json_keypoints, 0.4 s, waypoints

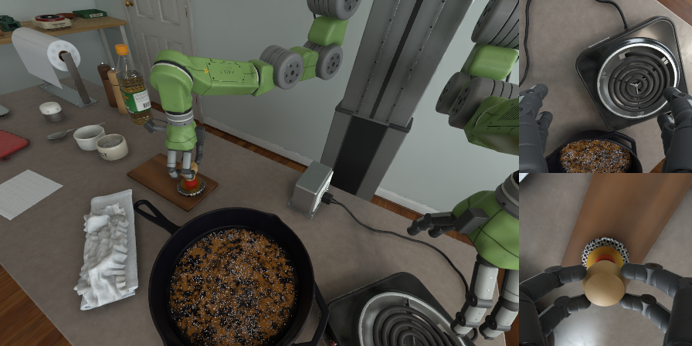R 535 -350 81, 0 0 -100, -89 -45 0, 34, tips 18 -26 130, 18 24 131, -18 23 130, -18 -24 130. L 568 216 190, 0 0 -100, 89 46 0, 126, tips 18 74 147, 18 -74 147, -18 -74 147, -18 74 147. Base. Camera 871 50 523, -66 -36 -67, -52 85 6
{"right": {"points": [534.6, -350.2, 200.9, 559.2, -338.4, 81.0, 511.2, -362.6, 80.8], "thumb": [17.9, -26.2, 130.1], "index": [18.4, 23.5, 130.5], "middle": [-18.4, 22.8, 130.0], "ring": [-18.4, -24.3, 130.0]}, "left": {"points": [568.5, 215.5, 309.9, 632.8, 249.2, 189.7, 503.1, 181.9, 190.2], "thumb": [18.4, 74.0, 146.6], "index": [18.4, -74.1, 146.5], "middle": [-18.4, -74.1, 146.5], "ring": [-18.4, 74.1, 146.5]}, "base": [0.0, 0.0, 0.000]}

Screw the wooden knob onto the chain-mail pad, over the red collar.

{"right": {"points": [534.9, -351.1, 195.1, 551.5, -360.5, 75.1, 517.9, -341.1, 75.2], "thumb": [18.0, -13.2, 124.1], "index": [18.4, 2.5, 119.5], "middle": [-18.4, 3.7, 120.0], "ring": [-18.4, -3.3, 120.0]}, "left": {"points": [569.5, 214.7, 309.7, 633.7, 248.6, 189.5, 504.0, 181.3, 190.0]}, "base": [0.1, -0.1, 0.000]}
